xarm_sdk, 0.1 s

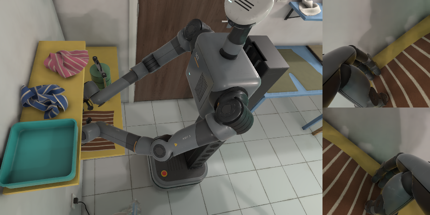R 695 -151 17, 2 0 -100, 100 1 2, 37, tips 17 20 124, 26 74 125, 6 74 124, -13 40 67. L 699 59 17, 1 -1 -100, -100 0 -1, 37, tips 17 -20 124, 26 -74 124, 6 -74 125, -13 -40 67. Base. Camera 456 503 1026, -21 -53 -82, -97 18 14
right.set_servo_cartesian([695.0, -150.8, 16.9, 178.9, 0.0, 90.4])
right.set_gripper_position(329)
right.move_thumb(16.9, 20.0, 123.6)
right.move_index(26.0, 73.7, 124.9)
right.move_middle(5.6, 73.6, 124.2)
right.move_ring(-13.1, 40.2, 66.9)
left.set_servo_cartesian([699.5, 58.7, 16.9, -179.2, -0.6, -89.8])
left.set_gripper_position(332)
left.move_thumb(16.8, -19.9, 123.6)
left.move_index(26.0, -73.9, 124.4)
left.move_middle(5.6, -73.8, 124.7)
left.move_ring(-13.1, -39.9, 66.8)
base.move(0.0, 0.0, 0.0)

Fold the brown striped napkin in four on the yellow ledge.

right.set_servo_cartesian([695.4, -151.7, 14.3, 178.9, 0.1, 90.4])
right.set_gripper_position(277)
right.move_thumb(16.9, 24.0, 123.6)
right.move_index(25.0, 67.7, 124.9)
right.move_middle(5.6, 69.6, 124.2)
right.move_ring(-13.3, 39.7, 67.2)
left.set_servo_cartesian([699.7, 58.9, 14.1, -179.1, -0.5, -89.7])
left.set_gripper_position(281)
left.move_thumb(16.8, -24.8, 123.6)
left.move_index(26.0, -69.8, 124.4)
left.move_middle(5.6, -68.8, 124.7)
left.move_ring(-13.3, -39.9, 66.9)
